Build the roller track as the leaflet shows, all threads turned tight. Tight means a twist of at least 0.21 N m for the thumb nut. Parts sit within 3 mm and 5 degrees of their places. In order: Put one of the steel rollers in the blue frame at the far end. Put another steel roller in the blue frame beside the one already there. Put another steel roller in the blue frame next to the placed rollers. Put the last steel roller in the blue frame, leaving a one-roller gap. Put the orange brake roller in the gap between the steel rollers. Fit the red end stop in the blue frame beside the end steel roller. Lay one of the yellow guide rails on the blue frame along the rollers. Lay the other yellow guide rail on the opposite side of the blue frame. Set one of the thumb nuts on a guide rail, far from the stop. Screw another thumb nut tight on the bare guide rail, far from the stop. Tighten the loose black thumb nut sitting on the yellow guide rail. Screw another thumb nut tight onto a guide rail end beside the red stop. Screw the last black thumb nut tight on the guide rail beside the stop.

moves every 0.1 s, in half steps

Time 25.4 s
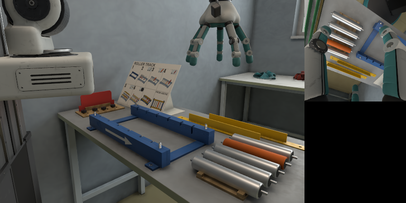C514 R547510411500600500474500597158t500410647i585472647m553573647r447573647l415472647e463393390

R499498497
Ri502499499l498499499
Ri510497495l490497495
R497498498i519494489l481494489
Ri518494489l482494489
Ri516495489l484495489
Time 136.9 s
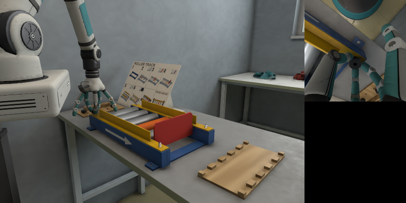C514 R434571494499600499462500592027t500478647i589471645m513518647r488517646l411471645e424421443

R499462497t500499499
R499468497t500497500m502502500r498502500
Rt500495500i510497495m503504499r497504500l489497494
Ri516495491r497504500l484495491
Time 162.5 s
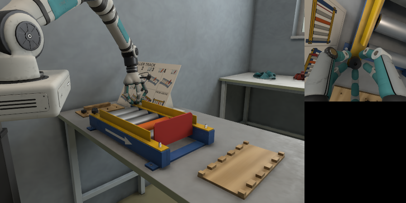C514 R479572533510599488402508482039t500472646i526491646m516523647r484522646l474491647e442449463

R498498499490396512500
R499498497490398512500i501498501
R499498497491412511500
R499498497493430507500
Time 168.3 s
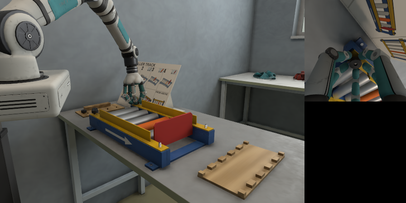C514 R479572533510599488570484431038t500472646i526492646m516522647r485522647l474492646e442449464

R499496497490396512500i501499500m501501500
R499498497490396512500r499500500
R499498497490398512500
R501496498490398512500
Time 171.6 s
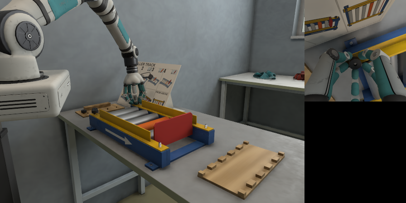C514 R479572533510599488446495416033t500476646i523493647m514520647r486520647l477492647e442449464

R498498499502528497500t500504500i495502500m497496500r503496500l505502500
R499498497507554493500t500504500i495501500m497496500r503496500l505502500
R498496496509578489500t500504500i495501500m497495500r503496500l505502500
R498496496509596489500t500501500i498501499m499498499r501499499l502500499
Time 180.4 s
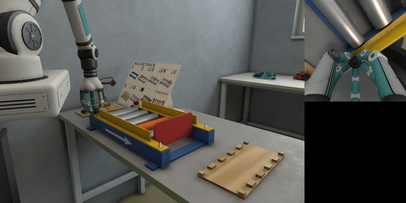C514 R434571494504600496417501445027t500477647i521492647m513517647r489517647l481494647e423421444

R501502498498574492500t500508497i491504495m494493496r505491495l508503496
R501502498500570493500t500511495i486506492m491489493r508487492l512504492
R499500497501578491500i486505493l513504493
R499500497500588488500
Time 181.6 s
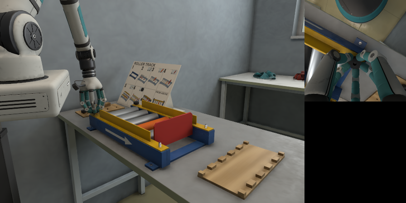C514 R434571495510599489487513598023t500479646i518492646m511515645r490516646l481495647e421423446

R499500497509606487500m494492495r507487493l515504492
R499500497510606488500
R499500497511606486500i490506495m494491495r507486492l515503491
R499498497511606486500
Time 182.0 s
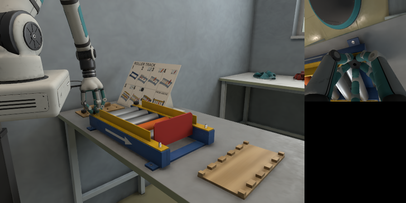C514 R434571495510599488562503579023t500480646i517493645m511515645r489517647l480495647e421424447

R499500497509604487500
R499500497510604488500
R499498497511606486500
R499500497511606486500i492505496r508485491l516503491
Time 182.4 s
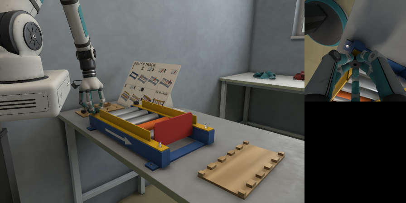C514 R434571495510599488599492513024t500480646i517494645m511516646r489517647l481495647e421424447

R499500497509606487500
R499500497509606487500
R499500497509606487500
R500500496511604486500t499507496m493488493r507483490
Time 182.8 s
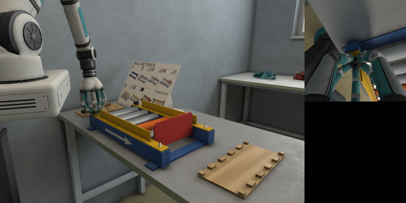C514 R434571495509599488578486439024t500481645i518494645m511517647r489518647l481496646e421424447

R500500496510604485500
R499500497508590488500t499507497r507483490l514502493
R499500497505572492500
R499498497504542493500
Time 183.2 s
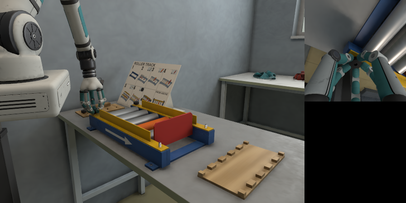C514 R434571495509599489526486405024t500480645i519494646m512517647r489517647l482496646e421424447

hold
R499500497498502499500t499507498i493505497m493490494r506485492l510502495
Rt499505498i495504498m495492495r505487493l509502496
Rt499505498i494504497m494491494r505486492l510502495
Rt499505498m495492495r505488494l509502496
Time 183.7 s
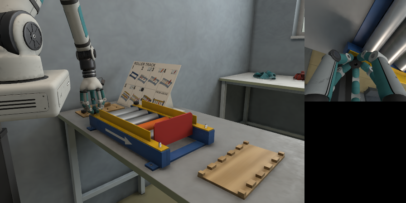C514 R434571495509599488526486404026t500480646i520494646m513517647r489518647l481496646e421424447

Rt500502499i498501499m498497498r502495498l503501498
Rt500499500i501500500m500501500r500501500l499500500
hold
R501500498500496500500t500499500i501500500m500501500r499500500
R501498498498474503500t500499500m501501500r499500500l499500500
R501498498494448506500t500497500i503499500m502502500r498502500l497499500
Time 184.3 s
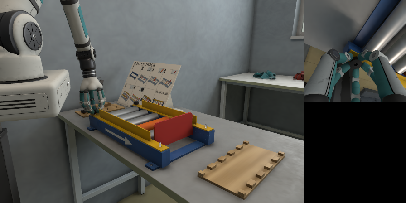C514 R434571494509599488538485409029t500478646i521494647m513519647r488519647l480495646e421424447

R499498497492422509500t500494500i505498500m503504500r495505499l494498500
R499498497491404511500r496504499l493497500
R501496498490398512500t500497501l495497501
R501496498490396512500l498498501
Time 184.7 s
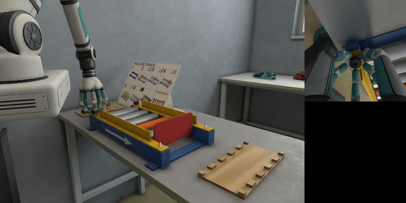C514 R434571494510599488593486465039t500472647i526492647m516523647r484522646l473492646e421424447

R500498500490396512500r499500500
R498498499490394512500m500500499
R499498497490394512500
R501498498490396512500
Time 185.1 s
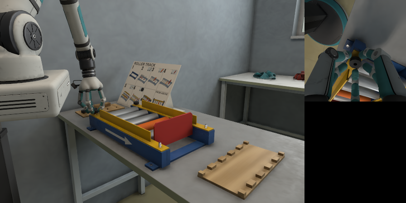C514 R434571494510599488595494532039t500473647i526492647m516522646r484522646l473491647e421423447

R501498498490396512500
R501500498487396513500
R499500497488396511500
R499498497490394512500
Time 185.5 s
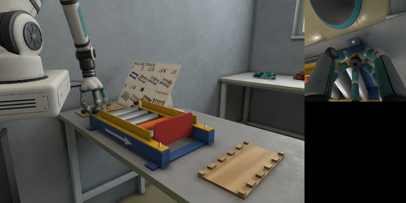C514 R434571494511599488545506589039t500473647i526492647m516522646r484522646l475491646e421424447

R499498497490394512500
R501498498489396514500
R501498498489396514500
R501498498490396512500
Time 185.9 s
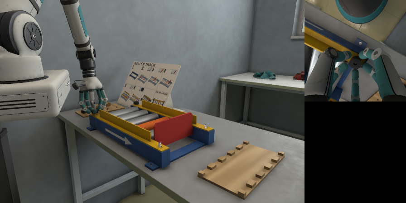C514 R434571494510599488469515594039t500473647i526492647m516522646r484522646l474491647e421424447

R499500497490394512500
R498500499490394512500
R498498499490396512500
R499498497490396512500
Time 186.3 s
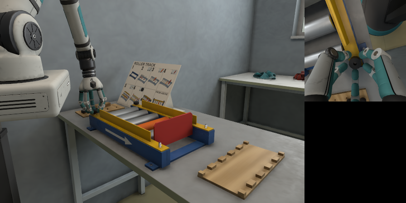C514 R434571495510599488411514544039t500473647i526492647m516522646r484522646l474491647e421424447

R499498497490396512500
R501498498490396512500
R501498498490394512500
R499500497490394512500
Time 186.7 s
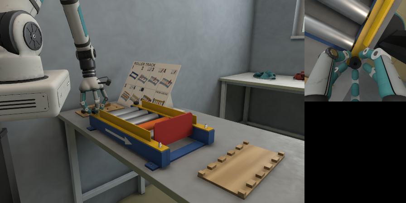C514 R434571494510599488406506468039t500473647i526492647m516522646r484522646l474491647e421423447

R499500497490396512500
R499500497490396512500
R501498498490396512500
R501498498491406511500
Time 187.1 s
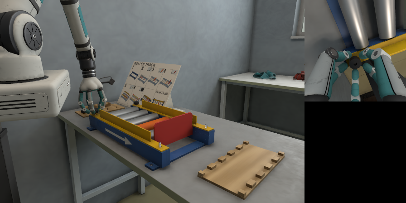C514 R434571494510599488454494411039t500473647i526492646m516522646r484522646l474491647e421424447

R501500498492422509500
R499500497496448507500
hold
R499498497500496500500
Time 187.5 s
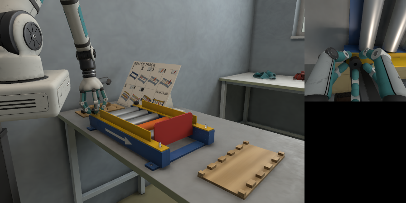C514 R434571494510599488484490402039t500473647i526492646m516522646r484522646l474491647e421424447

hold
R500498500t500501500m501500500
Rt500504500i497501500m499497500r502498500l504501500
Rt500506500i495501500m498496500r502497500l505502500
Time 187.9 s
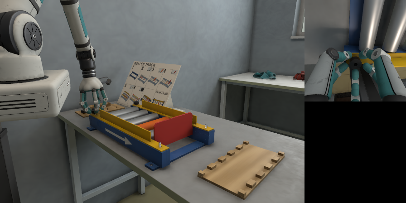C514 R434571495510599488484490402034t500476647i524492647m515521646r485521646l476492647e421424447

Rt500506500
R499498497t500506500i495501500m497497500r502496500l505502500
R499498497503518499500t500506500i495502500m497497500r502497500l505502500
R499498497505544496500t500501499i495502500m497497500r503497500l505502500
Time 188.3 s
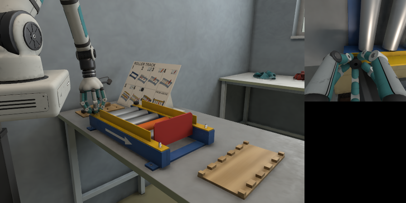C514 R434571495509599488474491404027t500480648i520493647m514518647r487518646l480494647e421424447

R500500496508572491500t500500499i500500499m500501500r503497500l501500499
R500500496509592489500r503496500
R499500497510602488500t500505498i495503497m497496498r501498498l506501497
R501500498510604488500t500510496i489505495m494491495r503494496l512503495
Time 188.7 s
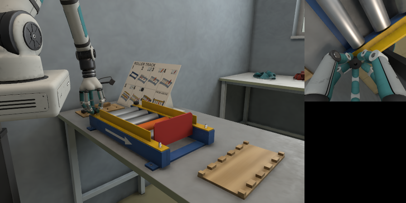C514 R434571495510599488419501441026t500479647i520493647m513518646r489516646l480494647e421424447

R501498498510604488500t500513494i484506493m491487493r506490493l516504493
R499498497510604488500
R499498497510606488500
R499498497511606486500
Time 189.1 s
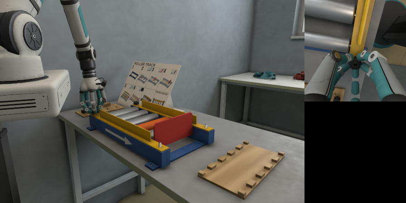C514 R434572495510599488402511515024t500480647i519494647m511517646r489516645l481494647e421424447

R499498497511604486500m493489494l515504492
R499498497510604488500
R499498497510606488500
R499498497511606486500
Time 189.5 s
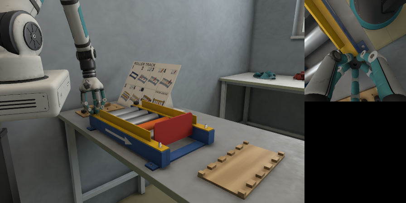C514 R434572494510599488450515585023t500480647i518494646m511516645r489516645l481494648e421424447

R499498497511604486500i487504493m495489495r505490495l516504491
R499498497511604486500
R499498497510606485500
R499498497509606487500
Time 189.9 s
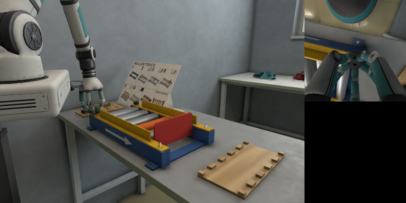C514 R434572495510599488516510598024t500480647i517494646m511517645r488516646l481493648e421424447

R499498497510604488500i488503495r506489494l517506491
R501498498511604486500
R499500497510606485500
R499500497510606485500
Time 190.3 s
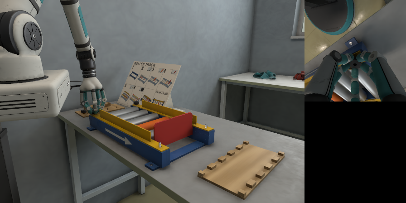C514 R434572495510599488581499559024t500481647i517494646m511517646r487516647l481494648e421424447

R499500497509604487500t500512494i489502495r507489492l517506490
R501500498510604488500
R501500498511606486500
R501500498510606485500i489501496m495487493r507487492
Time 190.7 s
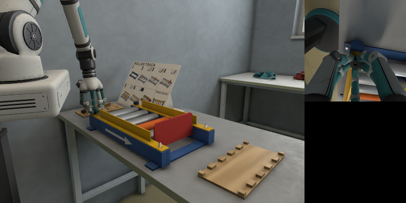C514 R434572495509599489598489485024t500481646i518494645m512518647r488517646l481494647e421424447

R501500498509604487500
R501500498509604487500
R501500498510606488500
R501500498509598487500i488501495m492487492l515506491
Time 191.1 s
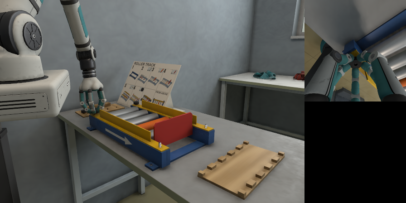C514 R434572495509599489558485420024t500482646i519494646m514517647r488517646l482495647e421424447

R502500497508582488500
R500500496505560492500
R500500496502532497500
Rt500510495m490488492
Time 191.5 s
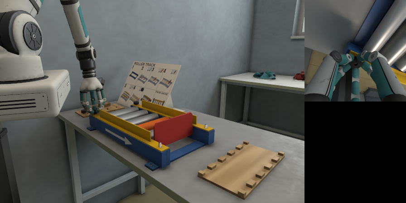C514 R434572495509599489525487404024t500482646i519494647m514516647r489517646l482495646e421424447

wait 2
Rt500506497i492501497m493493495r504492496l509503495
Rt500501499i499500499m499499499r501499499l502501499
Rt500499500i501500500m501500500r500501500l499500500
R500500496498494499500m501500500r499501500
R502500497496472502500t500499500i501500500m501500500l499500500
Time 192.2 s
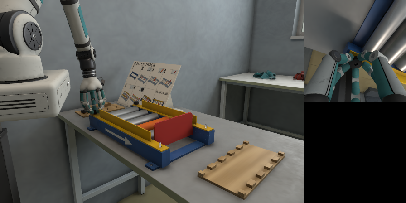C514 R434571495510599488526486405027t500480647i521494647m515518647r488518646l480494647e421424447

R501500498494444506500m501501500r499501500
R499500497492418509500t500496500i504498500m502503500r498503500l496500500
R499498497490402512500t500492500i506497500m502505500r496505500l493499499
R501496498490396512500t500493500
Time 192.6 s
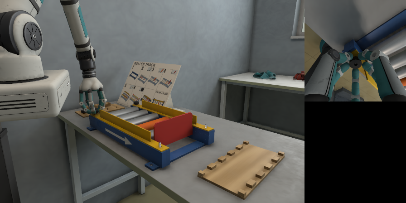C514 R434572494510599488573485433034t500476647i524493647m517520647r486520646l477493647e421424447

R501496498490394512500t500497500i503499500m500502500r498502500l496498500
R499498497490394512500
R499498497488396511500
R501498498488396511500
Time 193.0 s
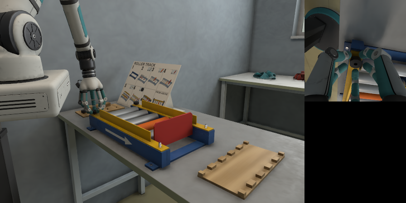C514 R434571494510599488599490505038t500473647i527491647m517522647r484522646l473492647e421424447

R500498500490396512500l501500500
R500500500489396514500
R499498497489394514500
R499498497490394512500
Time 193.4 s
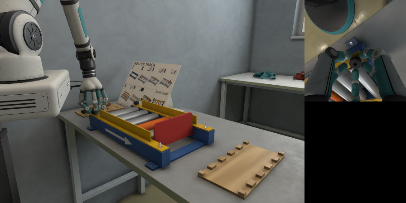C514 R434571494510599487567503574038t500473647i527492647m517522647r484522646l474492647e421424447

R501498498490396512500
R501500498490396512500
R501500498490396512500l499500500
R499498497490396512500
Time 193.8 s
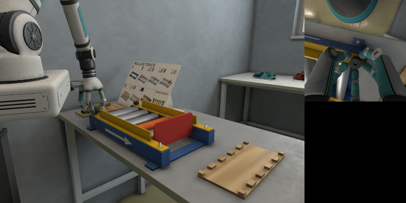C514 R434571494510599488496512599038t500473647i527492647m517522647r484522646l474492646e421424447

R499498497490394512500
R499498497490394512500
R499498497490396512500
R498498499488396511500
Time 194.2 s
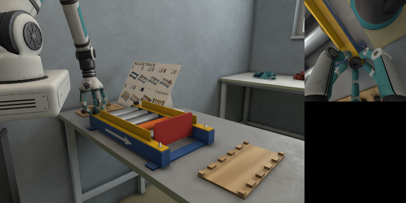C514 R434571494510599488427515566038t500473647i527492647m517522647r484522646l474492646e421423447

R500498500488396511500
R501498498490396512500
R499500497490396512500
R499500497490394512500
